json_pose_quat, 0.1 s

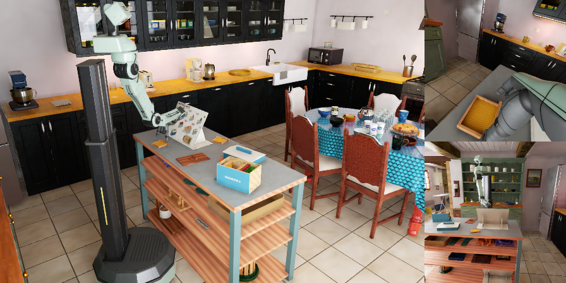R 176 493 58, -23 -23 -95, -69 72 -1, 78, tips 19 -11 148, 20 120 150, 8 52 90, -13 48 80. Base. Camera 554 -1878 1007, 1 92 -39, 100 -1 -1
{"arm": {"position": [0.176, 0.493, 0.058], "rotation": [0.151, 0.365, -0.916, 0.064], "gripper": 0.078, "thumb": [0.019, -0.011, 0.148], "index": [0.020, 0.120, 0.150], "middle": [0.008, 0.052, 0.090], "ring": [-0.013, 0.048, 0.080]}, "base": [0.000, 0.000, 0.000]}

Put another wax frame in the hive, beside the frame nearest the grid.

{"arm": {"position": [0.176, 0.492, 0.051], "gripper": 0.077, "thumb": [0.019, -0.011, 0.149], "index": [0.020, 0.122, 0.150]}}
